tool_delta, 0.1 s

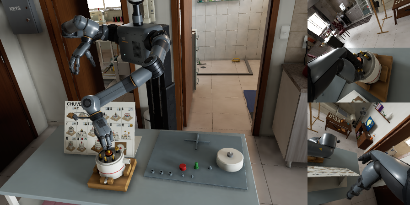R -410 426 1218, 0 100 0, -67 0 -75, 96, tips 17 -13 122, 29 106 123, 6 107 125, -18 107 121. L -301 719 909, 0 100 0, -61 0 79, 10, tips 18 -34 123, 25 -59 124, 6 -61 125, -13 -40 63. Camera 1717, -4 48 88, 100 8 0

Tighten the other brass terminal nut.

R500500500500500500500 L499501499500501556490t501488496i500505498m500507497r500500498
